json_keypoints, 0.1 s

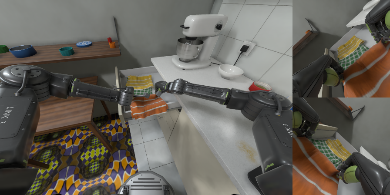R 616 -78 863, 23 12 -96, 85 45 26, 0, tips 15 38 125, 22 51 126, 2 52 126, -13 46 122, -28 49 110. L 568 97 861, 26 3 -97, -96 -10 -26, 0, tips 14 -41 124, 20 -53 126, 5 -52 125, -12 -47 122, -28 -49 109. Base. Head 0 45. Camera 105 0 1337, 70 0 -71, 0 -100 0
{"right": {"points": [588.0, -92.5, 978.7, 607.7, -82.5, 860.3, 624.7, -73.4, 865.6], "thumb": [15.1, 37.6, 125.4], "index": [22.2, 50.6, 125.8], "middle": [2.4, 51.7, 126.2], "ring": [-12.7, 46.5, 121.8], "little": [-27.9, 48.6, 109.5]}, "left": {"points": [536.9, 93.8, 977.0, 558.5, 96.2, 858.6, 577.7, 98.3, 863.8], "thumb": [14.2, -40.7, 124.0], "index": [20.4, -52.5, 125.9], "middle": [4.9, -51.7, 124.7], "ring": [-12.3, -46.9, 121.8], "little": [-27.6, -49.0, 109.1]}, "base": [0.0, 0.0, 0.000], "head": [0.001, 0.786]}

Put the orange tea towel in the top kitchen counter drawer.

{"right": {"points": [587.8, -93.2, 978.9, 607.5, -83.2, 860.6, 624.5, -74.1, 865.8], "thumb": [19.4, 74.5, 107.5], "index": [18.3, 30.0, 116.2], "middle": [4.5, 40.9, 120.6], "ring": [-12.7, 46.6, 121.9], "little": [-27.9, 48.5, 109.5]}, "left": {"points": [536.5, 93.3, 977.4, 558.1, 95.7, 858.9, 577.4, 97.8, 864.2], "thumb": [19.5, -72.3, 107.6], "index": [18.9, -33.7, 116.7], "middle": [5.0, -43.7, 120.5], "ring": [-12.3, -46.8, 121.8], "little": [-27.6, -48.9, 109.1]}, "base": [9.0, 2.9, 0.000]}
